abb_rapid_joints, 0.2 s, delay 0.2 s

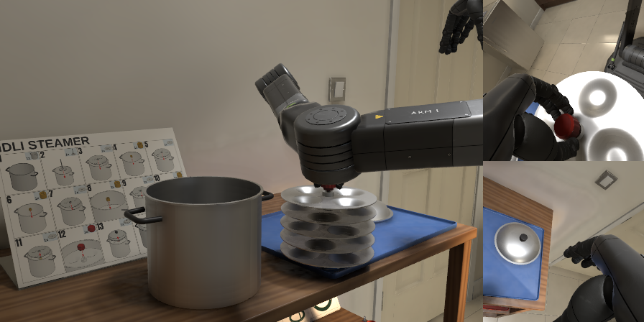R joints 116 4 -61 81 72 -115 70, 436 41 459, 0 0 -100, 100 0 0, 96, tips 15 -12 123, 21 106 124, 4 106 125, -13 107 122, -28 104 102. L joints 75 58 -57 74 115 -107 -87, 444 358 183, 0 -1 -100, 35 94 -1, 27, tips 15 -27 124, 25 -69 126, 6 -69 125, -10 -43 56, -22 -42 51. Torso joints 315. Base. Camera -410 842 403, 93 -32 -18, -33 -95 0
T_ROB_R: MoveAbsJ [116.0,4.1,-61.1,81.2,71.8,-115.0,69.9], vmax, fine, tool0;
T_ROB_R: g_MoveTo 96.0;
T_ROB_R: Set_thumb [14.9,-12.0,123.1];
T_ROB_R: Set_index [21.1,105.6,124.2];
T_ROB_R: Set_middle [3.9,106.3,125.3];
T_ROB_R: Set_ring [-12.5,106.7,121.6];
T_ROB_R: Set_little [-28.2,104.4,102.2];
T_ROB_L: MoveAbsJ [74.9,57.8,-56.8,73.9,114.9,-107.4,-87.5], vmax, fine, tool0;
T_ROB_L: g_MoveTo 26.7;
T_ROB_L: Set_thumb [14.8,-27.1,124.2];
T_ROB_L: Set_index [24.7,-68.9,125.9];
T_ROB_L: Set_middle [6.1,-68.7,124.9];
T_ROB_L: Set_ring [-9.9,-42.9,55.5];
T_ROB_L: Set_little [-22.1,-41.5,50.5];
Set_torso [315.4];
Set_base [0.0,0.0,0.0];

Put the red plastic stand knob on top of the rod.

T_ROB_R: MoveAbsJ [115.8,4.1,-61.1,81.4,71.8,-114.9,70.0], vmax, fine, tool0;
T_ROB_L: MoveAbsJ [69.9,68.5,-55.2,87.7,113.7,-86.3,-60.2], vmax, fine, tool0;
T_ROB_L: g_MoveTo 34.9;
T_ROB_L: Set_thumb [14.8,-22.3,124.1];
T_ROB_L: Set_index [24.8,-73.7,125.8];
T_ROB_L: Set_middle [6.1,-72.7,125.0];
T_ROB_L: Set_ring [-10.0,-43.1,55.3];
T_ROB_L: Set_little [-21.7,-41.5,50.5];
Set_torso [316.6];
